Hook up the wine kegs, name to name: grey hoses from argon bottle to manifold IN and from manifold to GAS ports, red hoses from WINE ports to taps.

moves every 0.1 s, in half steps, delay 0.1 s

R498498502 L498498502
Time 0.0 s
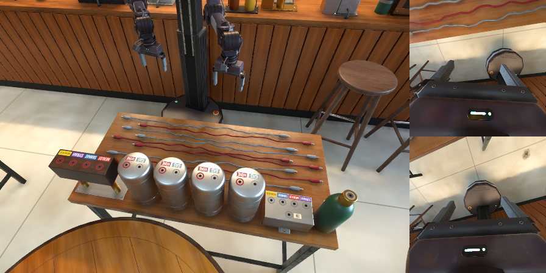C551 R433673504500600500409500541110e409626591 L522669458500600500409500541110e510627547

R498504502 L498504502
R500516502e502516498 L498514502e502516498
R500526502e502530498 L500524502e502530498
R499524504e502530498 L500522502e500530498
R498510502 L498510502
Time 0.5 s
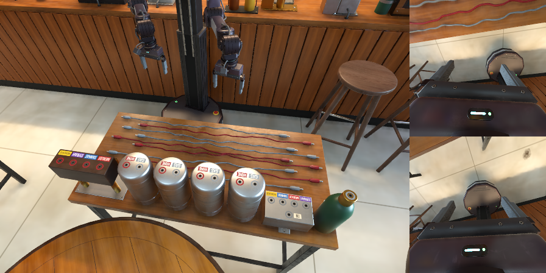C551 R433677505500600500409500541110e409630591 L522673458500600500409500541110e510630547

hold
L499498504
hold
hold
hold
B503502502
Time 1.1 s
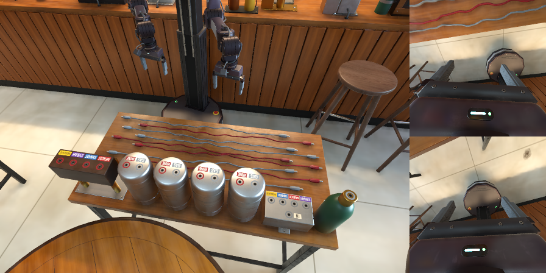C551 R433678505500600500409500541110e409631591 L522674458500600500409500541110e510632547

B508507506
B513513510
B519518515
B525523519
B530527523
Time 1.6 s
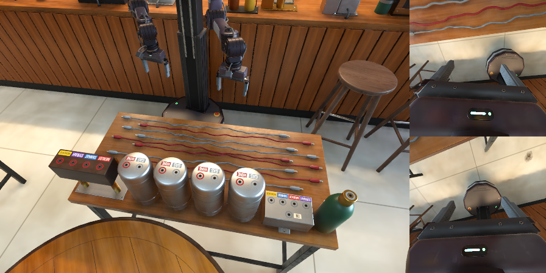C551 R438678497500600500408500539110e411631583 L528674454500600500408500539110e513632541

B534532526
B538536530
B541539533
B544542535
B547545536
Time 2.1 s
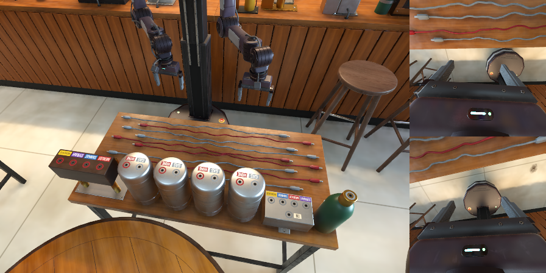C551 R457678470500600500404500528110e422631552 L552674436500600500404500529110e528632522

B549547538
B550548540
B551549540
B551549540
B549548539
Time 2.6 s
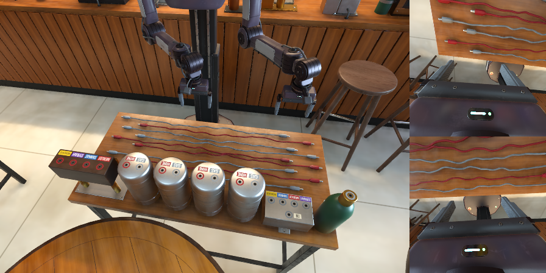C551 R493678432500600500401500513110e447631504 L592674413500600500401500513110e556632493

B548546538
B547544537
B544542535
B540539532
B537535529
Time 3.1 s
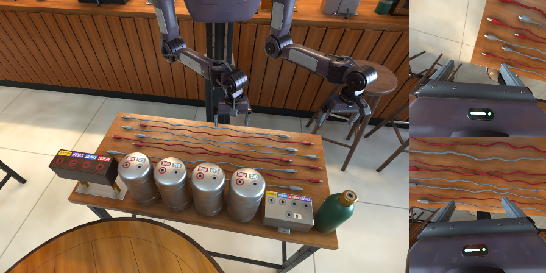C551 R526678406500600500400500500110e467631475 L626674401500600500400500500110e577632477

B533531526
B529526522
B524522518
R496498503 B518517514
B512512510
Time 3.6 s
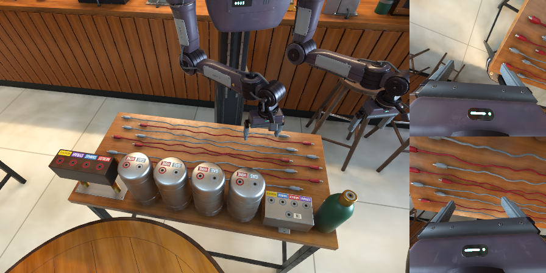C551 R551678391500600500400500490110e486631454 L651674395500600500400500490110e596632466

B507506506
hold
hold
hold
hold
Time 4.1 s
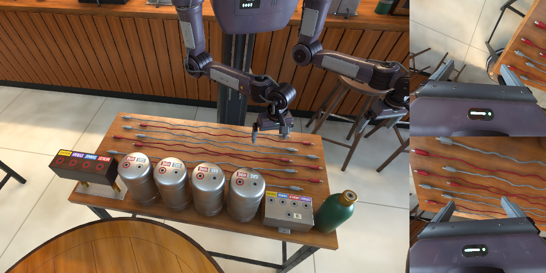C551 R556678388500600500401500488110e490631450 L656674394500600500401500488110e600632464

hold
hold
hold
hold
hold
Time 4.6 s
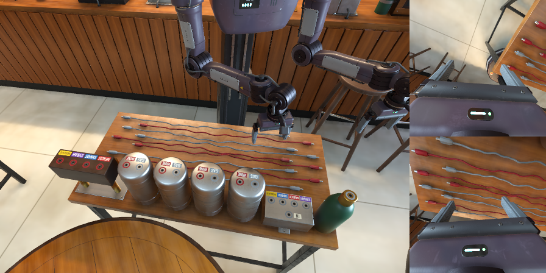C551 R557678388500600500401500488110e491631450 L657674394500600500401500488110e600632464

hold
R491514508500500500460 L508514501500500500460
R482534513500498500460 L520532501500500500460
R467560522498494502460 L535552502500500498460
R454578528497488505500 L545568503
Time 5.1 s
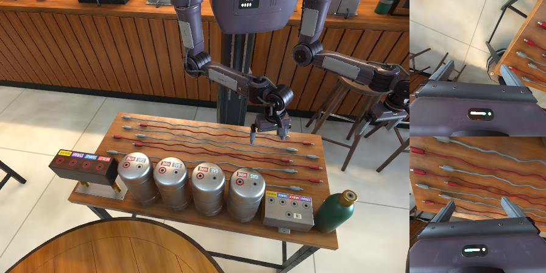C551 R555681389500600500401500488110e489632451 L659678394500600500401500488110e601631463

R445584534495480509460 L545576501498502498500
R441578532494474511460 L540570499497502496500
R438566531494468513460 L533560501499504496500
R440554528494466515464 L524548500499504496500
R445542523494468515500 L518538499499506496460
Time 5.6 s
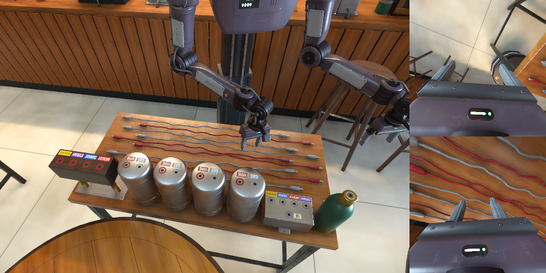C551 R539704398490599494407488465043e471631453 L671698394502600500400502491090e608630458

R447534521494468515500 L514530500501508494460
R447530521495468517500 L510526498501508494460
R443526522497468519500 L504524499501510496500
R437522523497468519500 L502520498501512494500
R433518523497468519500 L500516498503512493500
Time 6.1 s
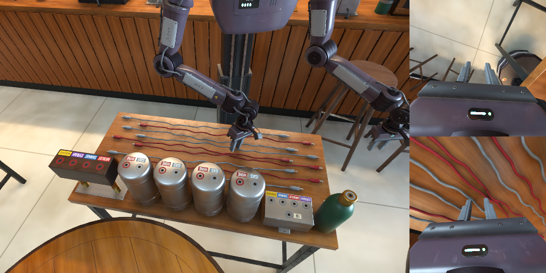C551 R526712403478596485423474442028e461628447 L674707393505600501400505498028e612629457

R418522528500468522500 L494512499503514493500
R402524531500470524500 L488506498505518491500
R384522534501470528500 L479500495507522491500
R370520534503470532500 L473494494507526491500
R364512533505474532500 L464486494507528491500
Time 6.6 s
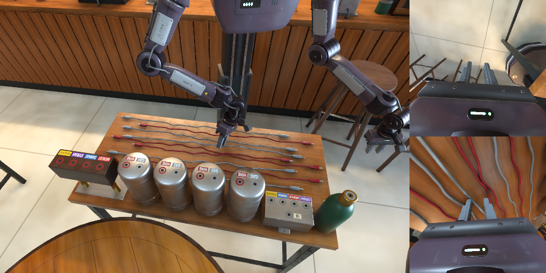C551 R509712408470592473448461424027e446619438 L673710392513599504402512514028e614629460

R363502531505476530500 L461478494506530489500
R371490528505480528500 L457472495508530488500
R384476524506484523500 L455468495509530490500
R398464521507486519500 L455466495509532490500
R404458520507488517500 L453466496509534490500
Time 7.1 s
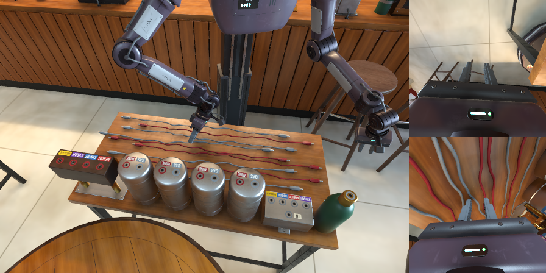C551 R476709415456584469475455414028e431604431 L662704390524597505411519542028e616629468

R410460519507490515500 L453468496511534490500
R416464518508492513500 L455472497511534490500
R424468517510494511500 L457474497511534492500
R430472516510496509500 L459476497509534492500
R436476515510498509500 L461480498509534490500
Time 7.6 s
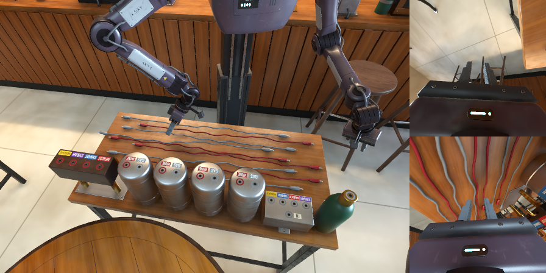C551 R452699420449581471489460409028e420587431 L649696389535594505432521570028e622627474

R442480514510498509500 L464484500511534490500
R447482513511500506500 L465486500511534490500
R451484510511502504500 L467488499509534492500
R455486512513502504500 L469490499509536492500
R459488509513502504500 L469492499509536490500
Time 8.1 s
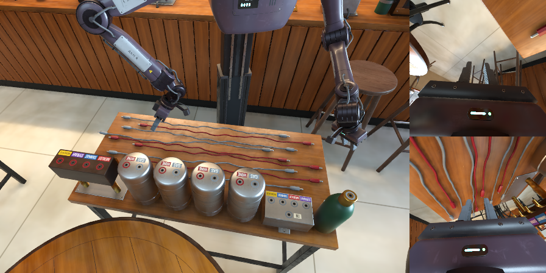C551 R436694423444580478492469405028e414577439 L639692388544590501460519590028e630623475

R463490508513502504500 L472494501509534490500
R465494510512504502500 L472494501509534492500
R469496509512504502500 L472496501509534492500
R471496507512506502500 L472498503509534492500
R473496507514506500500 L472500503511534492500
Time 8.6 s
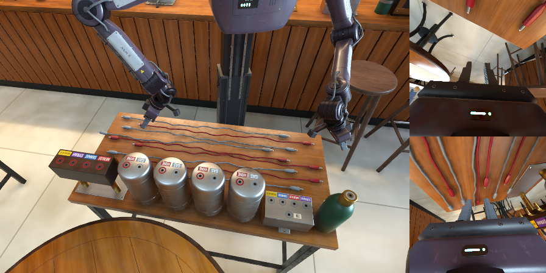C551 R425691425441581491490482402028e412574442 L630690388551585491497512599028e639618471

R475498508516506499500 L468502501509534492500
R473502509516508499500 L462504502509536490500
R475508506516508497500 L456510503509534492500
R481518505513506496500 L446522507507526495500
R488528504510506496500 L439530510505518495500
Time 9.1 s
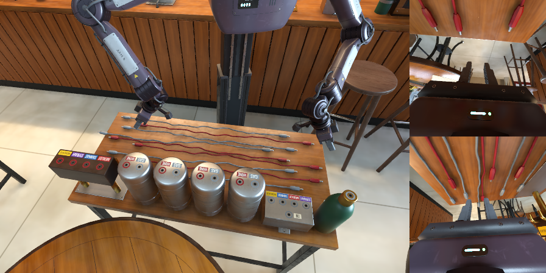C551 R418692426442582506484495401028e412574441 L621691388554583482527503596028e643615464

R496528503 L451528508502510498500
R504520501 L471520507
R507510503 L487510506
hold
L502500502
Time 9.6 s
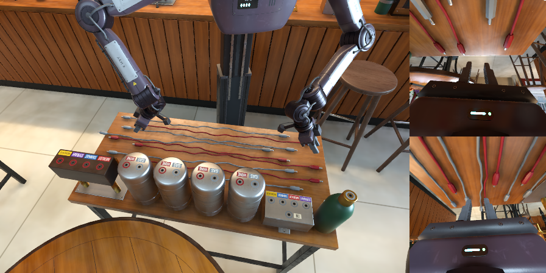C551 R417698426444582511481500402028e414579440 L610698389554582479536500593028e641616457

hold
R500498502
hold
hold
R503496504
L503498504
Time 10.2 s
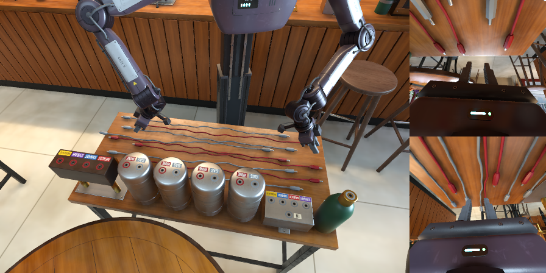C551 R417698426444582511481500402028e414579440 L610698389554582479536500593028e641616457

R500498502
hold
hold
R487498504 L485500505
R467498508 L465500510
R441498512500498500500 L438498515500498500500
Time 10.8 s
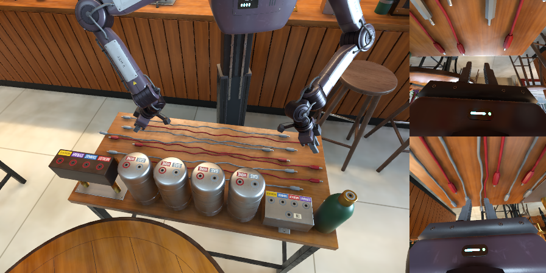C551 R416698427444582511481500402028e414578440 L609698390553582479536500593028e640616456

R421498513 L416498520
R411498515500498500500 L406498522500498500500
R409498515500498500500 L408498522500498500500
R409496515500496500500 L408498522500496500500
R412496517 L408500522
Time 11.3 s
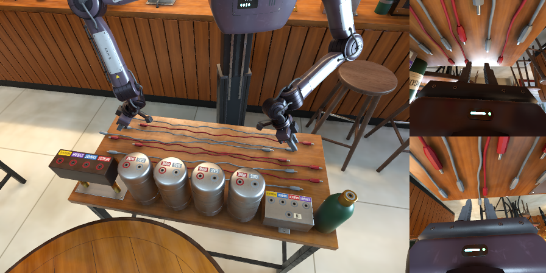C551 R395698430444582510483500402028e411569444 L587697394554582480534500594028e629622451

R419496514 L414498521500498500500
R427496512500498500500 L424498519
R447496511 L445500513500498502500
R469496507 L467500510
R488496504 L487500506
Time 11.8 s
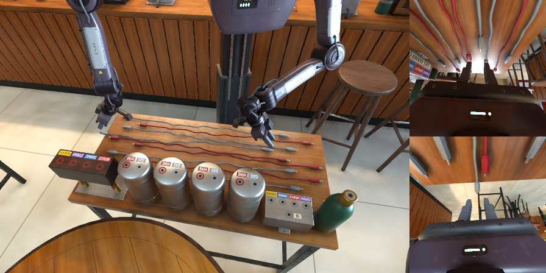C551 R373698433444582509485501401028e410565445 L565697399555582482532500595028e613626446

hold
R503498504
hold
hold
L500498502
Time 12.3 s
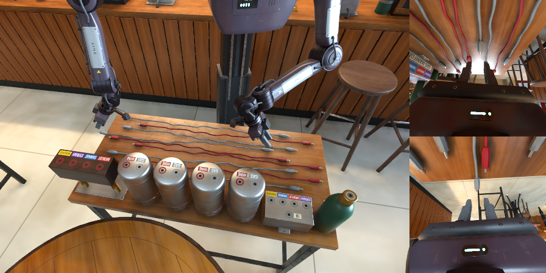C551 R372697433444582509485501401028e410565445 L563697399554582482531500595028e612627446

hold
hold
hold
R502516502498502500493 L503518504500504500496
R501536504498506500500 L505538505500506500500
R499554504500508500500 L505554505500510500500
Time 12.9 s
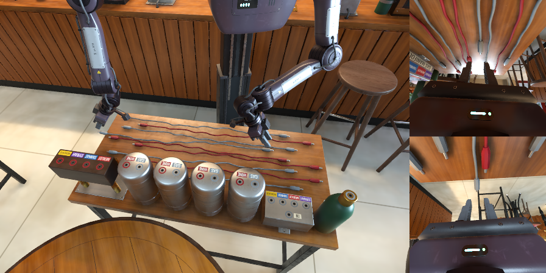C551 R372699433444582509484500401028e410566445 L563699399554582482533500595028e612626446

R496558503500508500500e517564481 L505562505498512500500
R498544502500506502500 L503550506
R502524500 L501530504
R503514506 L500518502
R501508504 L503512504
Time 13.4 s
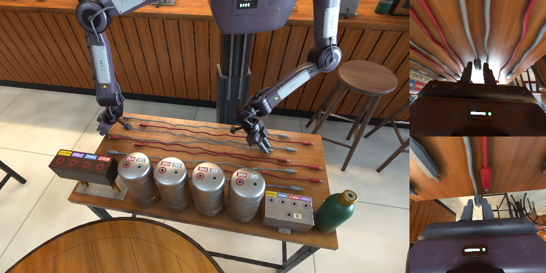C551 R371712433444582513478500402021e414579442 L563712400553582477539500592025e609626443

L503514504
hold
hold
hold
hold
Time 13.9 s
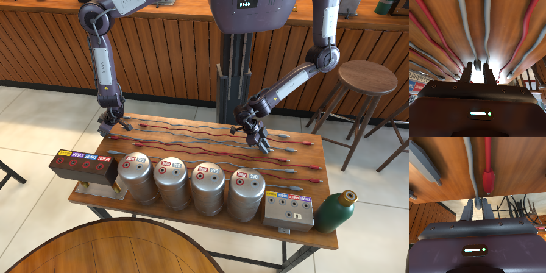C551 R371713434444582512479500402021e414581442 L563712400554581478539499592024e608626443

hold
hold
R500496500
hold
L505512503499500504500
R502496502
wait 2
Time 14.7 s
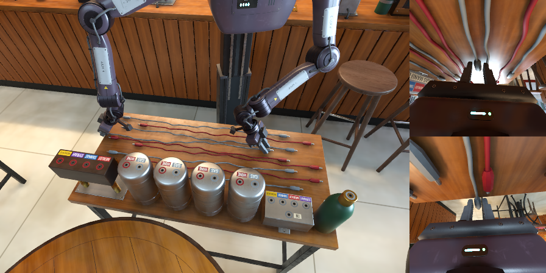C551 R371713434444582512479500402021e414580442 L563712400554581478539499592024e608626443

R500496502 L503508504
R500494500500500500479 L503502504498500502475
hold
hold
hold
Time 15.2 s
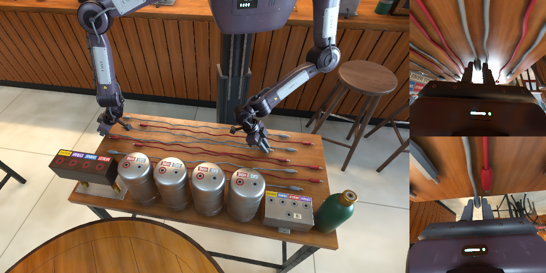C551 R371712433444582512479500402016e414580442 L563712400554581478539499592016e608626443

L502502500
hold
hold
hold
hold
R502500502
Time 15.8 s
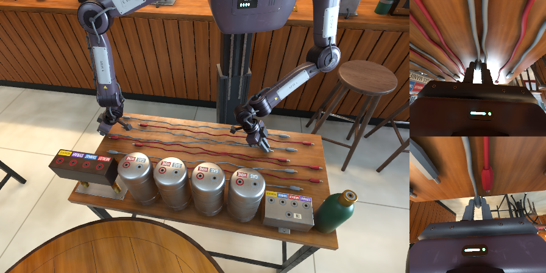C551 R371712434444582512479500402015e414580442 L564712401554582478539499592015e609626443

hold
hold
L499502492
R502500502500500500510 L496500488498500502510
R502500502500500500505 L498500490498500502505
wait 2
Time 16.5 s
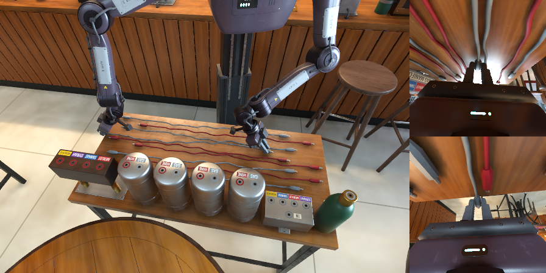C551 R371712434444582513479500402015e414580442 L563712399553582478539499592015e608626443

hold
hold
hold
R500500502 L502506502
R500502502500500500480 L502510502500500500480
